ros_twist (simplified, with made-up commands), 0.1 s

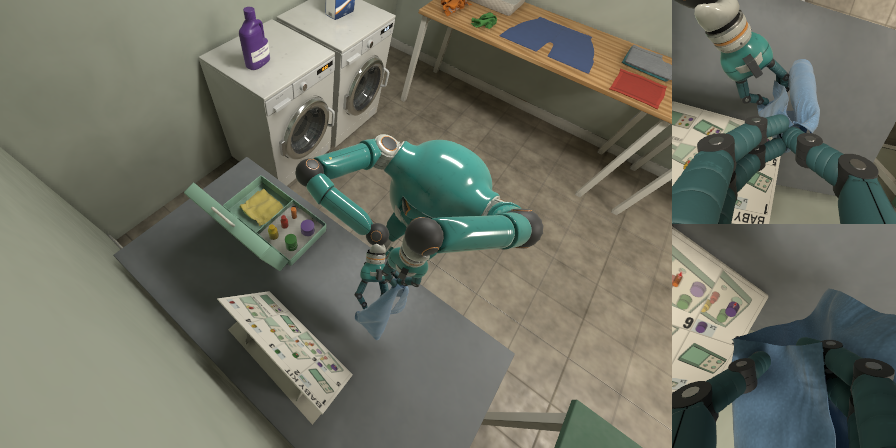R 552 71 976, 64 47 -61, -70 68 -21, 21, tips 0 -20 145, 12 18 147, -12 18 147. L 528 94 1211, -1 0 -100, -19 98 0, 0, tips 0 7 145, 12 -4 146, -12 -5 147. Base. Camera 875 124 1967, -42 -29 -86, -63 78 5

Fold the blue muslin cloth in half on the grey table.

right_twist: {linear: {x: 0.000, y: 0.000, z: 0.000}, angular: {x: 0.00, y: 0.00, z: 0.00}}
right_gripper: {position: 0.021}
right_thumb: {thumb_x: 0.000, thumb_y: 0.000, thumb_z: 0.000}
right_index: {index_x: 0.000, index_y: 0.000, index_z: 0.000}
right_middle: {middle_x: 0.000, middle_y: 0.000, middle_z: 0.000}
left_twist: {linear: {x: 0.000, y: 0.000, z: 0.000}, angular: {x: 0.00, y: 0.00, z: 0.00}}
left_gripper: {position: 0.000}
left_thumb: {thumb_x: 0.000, thumb_y: 0.000, thumb_z: 0.000}
left_index: {index_x: 0.000, index_y: 0.000, index_z: 0.000}
left_middle: {middle_x: 0.000, middle_y: 0.000, middle_z: 0.000}
cmd_vel: {linear: {x: 0.000, y: 0.000}, angular: {z: 0.00}}
